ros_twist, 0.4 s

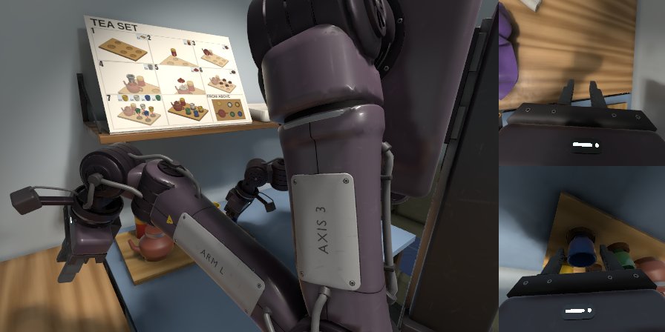R 448 -119 53, 41 8 -91, -20 98 -1, 68. L 414 346 190, 45 24 -86, 87 -34 36, 30. Base. Camera -45 486 502, 55 -78 -31, -81 -59 5

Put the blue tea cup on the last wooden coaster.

right_twist: {linear: {x: -0.031, y: -0.002, z: 0.028}, angular: {x: 0.00, y: 0.00, z: 0.00}}
right_gripper: {position: 0.068}
left_twist: {linear: {x: 0.000, y: 0.000, z: 0.000}, angular: {x: 0.00, y: 0.00, z: 0.00}}
left_gripper: {position: 0.030}
cmd_vel: {linear: {x: 0.000, y: 0.000}, angular: {z: 0.000}}
